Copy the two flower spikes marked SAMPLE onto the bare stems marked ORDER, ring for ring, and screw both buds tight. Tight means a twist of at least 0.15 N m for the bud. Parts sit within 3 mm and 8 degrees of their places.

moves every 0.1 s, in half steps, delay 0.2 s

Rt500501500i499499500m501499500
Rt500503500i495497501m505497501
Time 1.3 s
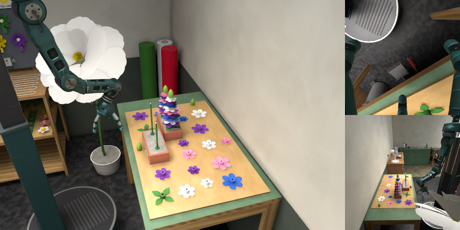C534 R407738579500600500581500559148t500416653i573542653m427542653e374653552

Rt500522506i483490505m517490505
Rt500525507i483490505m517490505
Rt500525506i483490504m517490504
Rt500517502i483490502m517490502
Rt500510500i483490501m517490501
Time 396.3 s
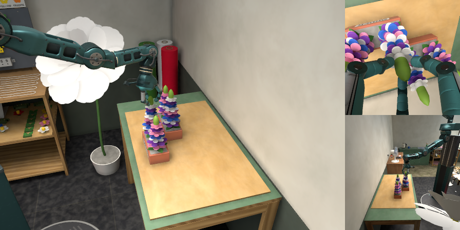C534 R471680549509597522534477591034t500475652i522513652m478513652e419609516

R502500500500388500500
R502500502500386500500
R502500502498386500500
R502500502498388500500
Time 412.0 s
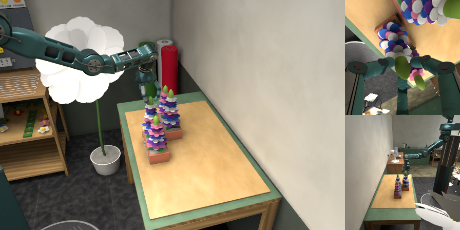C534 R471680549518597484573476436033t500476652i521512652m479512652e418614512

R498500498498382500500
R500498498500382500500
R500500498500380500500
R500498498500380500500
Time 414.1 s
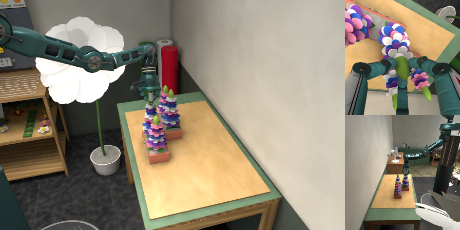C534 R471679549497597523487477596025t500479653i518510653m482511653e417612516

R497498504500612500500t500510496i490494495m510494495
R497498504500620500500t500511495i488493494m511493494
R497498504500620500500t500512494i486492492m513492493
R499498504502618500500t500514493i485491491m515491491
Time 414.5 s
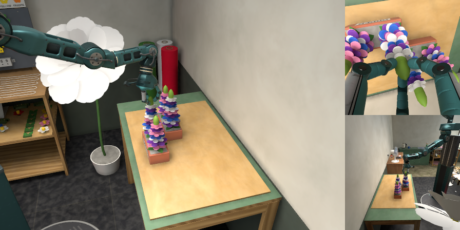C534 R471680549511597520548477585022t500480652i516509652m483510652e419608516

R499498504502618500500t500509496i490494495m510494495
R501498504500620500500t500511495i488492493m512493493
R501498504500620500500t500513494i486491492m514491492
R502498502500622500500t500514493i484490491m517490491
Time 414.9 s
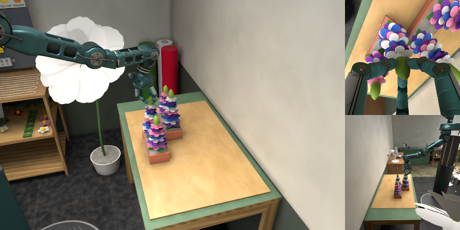C534 R471680549523597505595477520022t500481652i516509651m483510652e420608515

R502498502500606500500m517490490
R502498500500574500500m518489490
R498500498500486500500t500513494i485491492
hold
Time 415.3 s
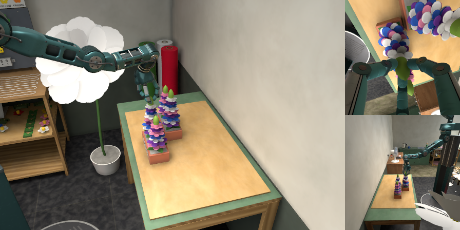C534 R471679550519597486580477445021t500482651i515509651m482510652e419612513

hold
hold
hold
R500500498500514500500t500513494i484491491m519488489
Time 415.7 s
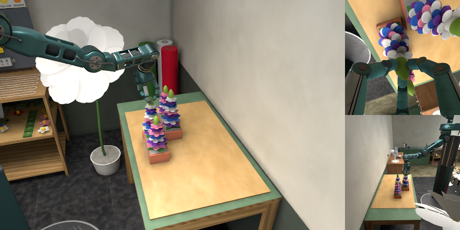C534 R471679550519597488583477449021t500482651i515509651m482510652e419611513

R500500498500530500500i483491490m520488488
R500500498500536500500t500514493m520488488
R500500498500532500500m520488488
R500500498500532498500
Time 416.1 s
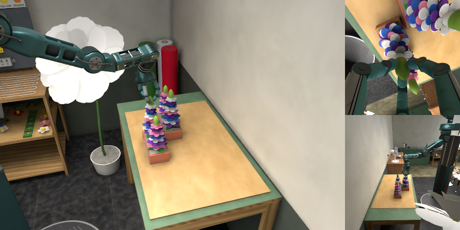C534 R471679550518597485576477439021t500482651i515509651m482510652e419612513

R498500498500532498500i483491490m521487487
R498500498500534500500
R501500496500532500500
R501500496498532500500i482490490m521487487
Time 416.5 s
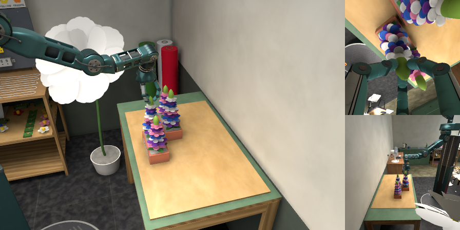C534 R471679550515597482561477424021t500482651i515509651m482510652e418614512

R499500496498532500500
R499500496500522500500
R499500496
Ri482491490m521487487
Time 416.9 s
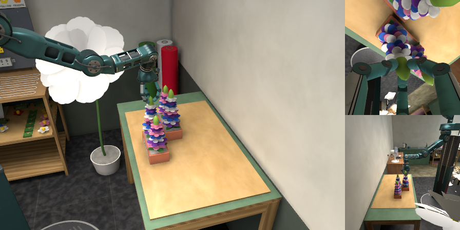C534 R471679550510597479544477414021t500482651i515509651m482510652e417615512

Ri482491490m521487487
R498498498500500500500i481491490m521487487
Ri481491490m521487487
Ri481491490m521487487
Ri481491490m521487487
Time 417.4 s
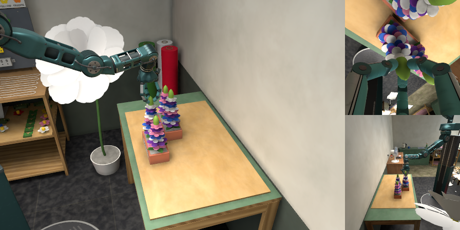C534 R471679550510597480544477413021t500482651i515509651m482510652e417615511

Rt500512495i484493492m518489489
Rt500505498i493497497m508495496
Rt500499500i501500500m499500500
Rt500499500
Rt500498500i501501500m499501500
hold
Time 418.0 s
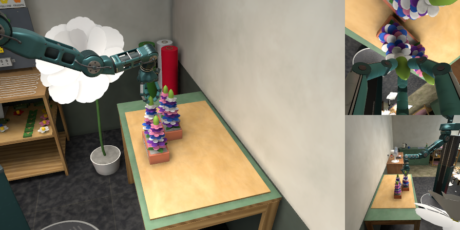C534 R471679550510597480544477413024t500481651i517510652m481511652e417615511

hold
Rt500500499
Ri499500499
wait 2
R500500500
hold
R500492500500502500500t500495501i505503500m496503500
R498472500498504498500t500486501i512507500m490506500
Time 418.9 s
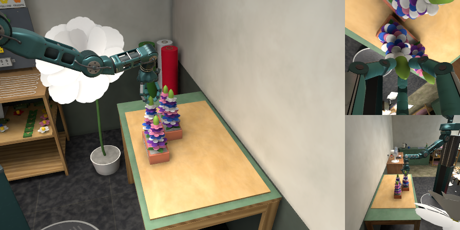C534 R471679550510597479544477413026t500479651i518510651m481511652e417615511

R498452498498508498500t500482501i517510501m486508500
R497440495498520500500t500483501i516509501m485508500
R493438493500536500500
R486446489500550500500
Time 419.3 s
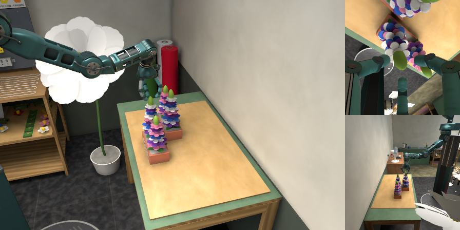C534 R471673550510597478539476411053t500464652i530517652m470517652e416616511

R478458485500558500500
R471464482498560500500
R464464476498562500500
R459468473500562500500
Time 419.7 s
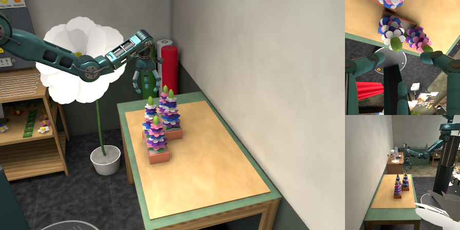C534 R467662547502597476505476403069t500457653i537522652m463522652e414620510

R455472470500560500500
R453478468500554500500
R459482471500546500500
R470488478500534502500
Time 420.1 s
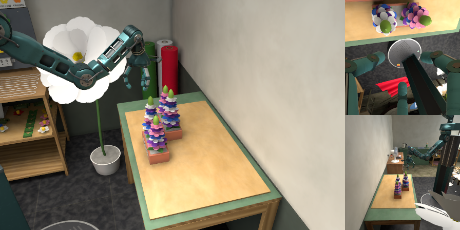C534 R458656541492597478464477410070t500457653i537522652m463522652e409627507

R480492486500522502500
R491498492
R498500498500504500500
hold
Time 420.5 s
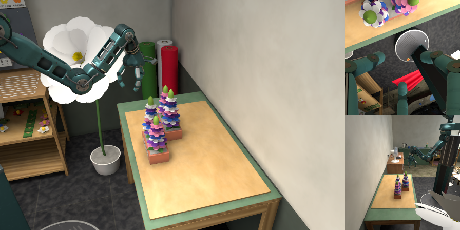C534 R452653537487597481445477420070t500457653i537522652m463522652e405631505

hold
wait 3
R500502500
hold
hold
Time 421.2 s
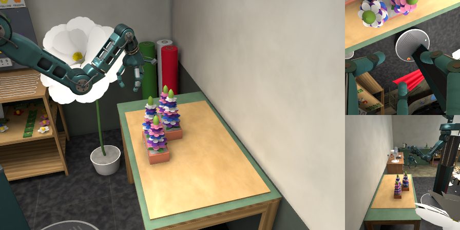C534 R453653537487597481444477420070t500457653i537522652m463522652e405631505

hold
hold
hold
hold
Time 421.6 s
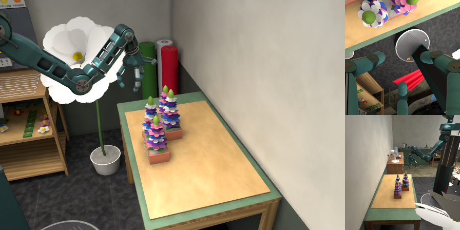C534 R453654537487597481444477420070t500457653i537522652m463522652e405631505

hold
hold
hold
hold
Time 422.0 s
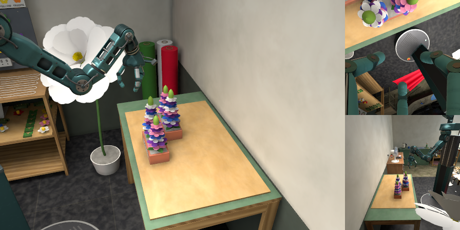C534 R453654537487597481444477420070t500457653i537522652m463522652e405631505

done
